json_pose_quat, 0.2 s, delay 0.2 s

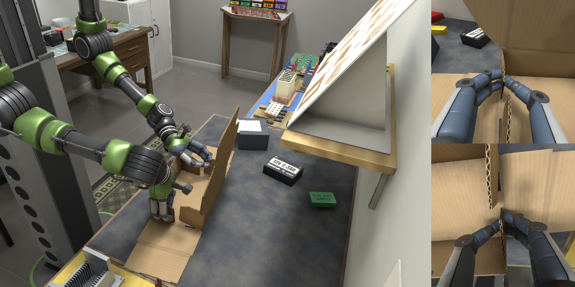R 471 -119 37, 4 1 -100, 11 -99 0, 0, tips 0 -8 143, 12 6 147, -12 6 144. L 492 110 58, 91 4 -42, 5 -100 2, 0, tips 0 7 145, 12 -8 145, -12 -8 147. Base. Camera 814 -631 691, -30 77 -57, 92 39 3
{"right": {"position": [0.471, -0.119, 0.037], "rotation": [0.003, -0.998, -0.056, -0.020], "gripper": 0.000, "thumb": [0.000, -0.008, 0.143], "index": [0.012, 0.006, 0.147], "middle": [-0.012, 0.006, 0.144]}, "left": {"position": [0.492, 0.110, 0.058], "rotation": [0.006, -0.841, -0.024, -0.540], "gripper": 0.000, "thumb": [0.000, 0.007, 0.145], "index": [0.012, -0.008, 0.145], "middle": [-0.012, -0.008, 0.147]}, "base": [0.000, 0.000, 0.000]}

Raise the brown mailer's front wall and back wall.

{"right": {"position": [0.473, -0.119, 0.027], "rotation": [0.003, -0.998, -0.054, -0.025], "thumb": [0.000, 0.012, 0.132], "index": [0.012, -0.012, 0.138], "middle": [-0.012, -0.011, 0.138]}, "left": {"position": [0.484, 0.110, 0.049], "rotation": [0.004, -0.844, -0.026, -0.536], "thumb": [0.000, -0.016, 0.131], "index": [0.012, 0.010, 0.138], "middle": [-0.012, 0.010, 0.138]}}
